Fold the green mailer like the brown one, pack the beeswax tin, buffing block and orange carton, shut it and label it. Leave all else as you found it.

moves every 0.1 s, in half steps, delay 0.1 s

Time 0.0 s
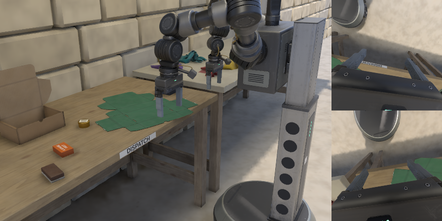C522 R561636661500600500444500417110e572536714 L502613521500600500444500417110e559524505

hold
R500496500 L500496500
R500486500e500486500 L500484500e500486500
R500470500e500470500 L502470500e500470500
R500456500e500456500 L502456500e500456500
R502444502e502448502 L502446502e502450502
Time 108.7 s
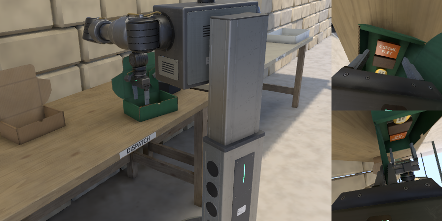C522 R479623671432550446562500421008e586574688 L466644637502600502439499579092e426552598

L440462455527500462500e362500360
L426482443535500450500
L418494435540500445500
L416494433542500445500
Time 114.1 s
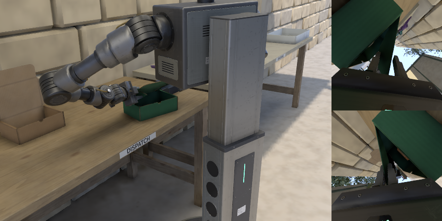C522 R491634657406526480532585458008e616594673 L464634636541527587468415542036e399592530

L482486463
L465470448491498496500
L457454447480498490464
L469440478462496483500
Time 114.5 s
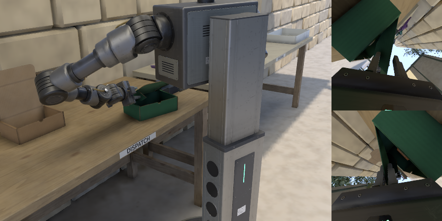C522 R491634657406526480532585458008e616594673 L461631630541529586467416544036e396588523

L496438511446494476500e465402550
R500500502 L542448537438492475500e477410611
L583464547438492475500e500422657
L609474548440492477500e523428681
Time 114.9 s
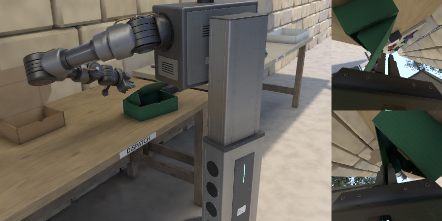C522 R491634657406527480533585459008e616594673 L460620629544548576453440565002e390571530

L617476546440490475500e544424685
L619476546440490475500
L619478544440492477500
L607486534449494479500
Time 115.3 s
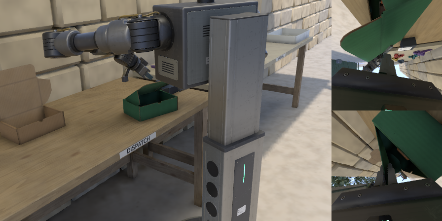C522 R491634657406526480533585458008e616594673 L483615639550567555442479579000e398557565

L588496522460494483500
L554508508475496489500
L528512499
hold
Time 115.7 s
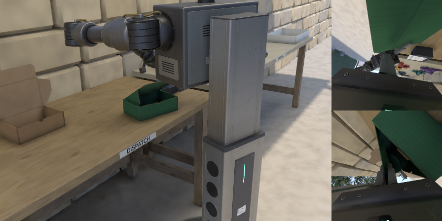C522 R491634657406526480532585458008e616594673 L501614644557574536438509578000e410553584

L502504498500500500500
hold
hold
L504508491507500505500
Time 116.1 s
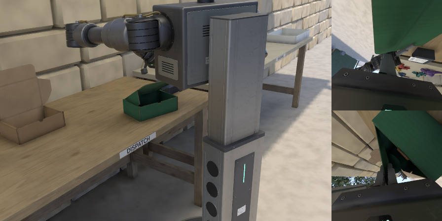C522 R491634657406526480533585458008e616593673 L502615643557574536438510578000e411554585

L507516482514502509500
L512528477519502515500e505514503
L513534481522500516500
L511542486522500518500
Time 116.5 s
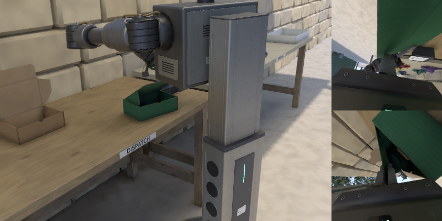C522 R491634657406526480533585458008e616593673 L503618640553574541439500579000e411555585

L508548490522500518500
L501548496522500520500
L496546501522500520500
R498494500 L491544508524502520500
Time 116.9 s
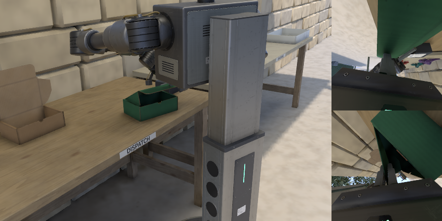C522 R491635657406527480533585460008e616594673 L505626638543572554439480577000e414563586

L491542514524502518500e505556483
L485538519522500518500e502554479
L482532522520500519500
L478526525518498517500
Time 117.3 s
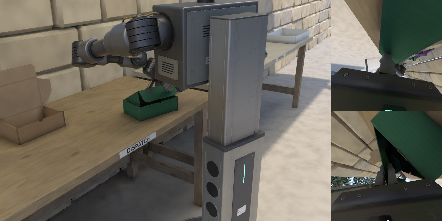C522 R491635657406527480533585459008e616594673 L503633641535567565444459572000e415574583

L480524522515498513500
R501500494501498506500 L487524515510498508500
R505506493506498509500 L493524505
R506512491511498514500 L498522500500500502500
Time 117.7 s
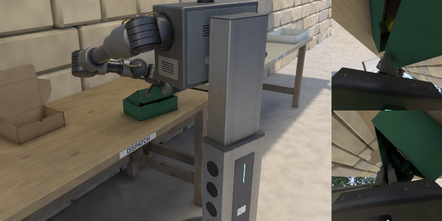C522 R491635657405526481532586460008e616594673 L500637644529563572448447567000e415582578

R508516490516500517500 L500524498
R506516491515500515500 L500520500
R506514491510498510500 L500514500
hold
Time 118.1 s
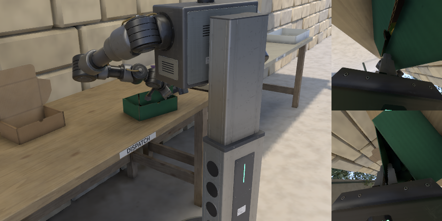C522 R491637656403519483523592469008e617598670 L501641644529563572449446567000e415586576

hold
hold
R503508495503500504500e498504498 L502500498497498496500
R505512493505500507500 L507498493493498495500
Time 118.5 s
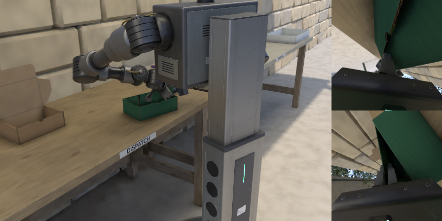C522 R492638656403518483522593472008e617598670 L501642643529563572448447567000e416587576

R505514493508500509500 L509488486493500493500
R505514493507500507500 L509470484491500494500
R505512495505498505500 L505448483482498491500e497422545
L498432482471498487500e498378562
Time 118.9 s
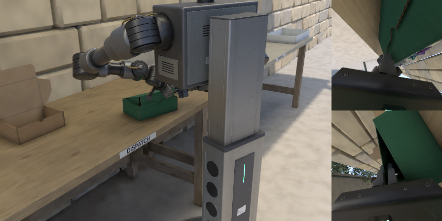C522 R492639655402514484517596477008e616600669 L503639640531566568446454570000e415584578

L477440488463496487500
R502504500 L458456496460496485500
L438480506463496487500
L427502514469498488500
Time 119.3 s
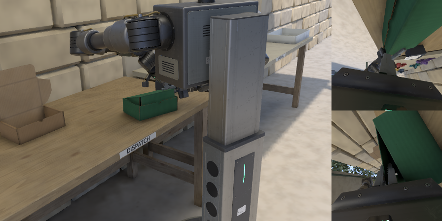C522 R492639655402513483517596477007e616600668 L498628638537577552441477577000e413562585

L440520514478498492500
L459526510487498494500
L483526505
R502504500498500500514 L493522504
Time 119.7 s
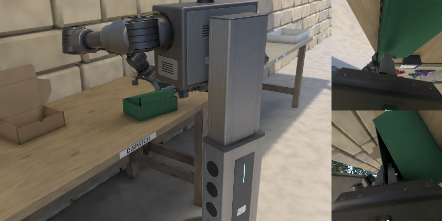C522 R492639655402513484517596478007e616600668 L487632641541582541439491578000e408560580

L500514500
L500506500500500500500
hold
R504500501
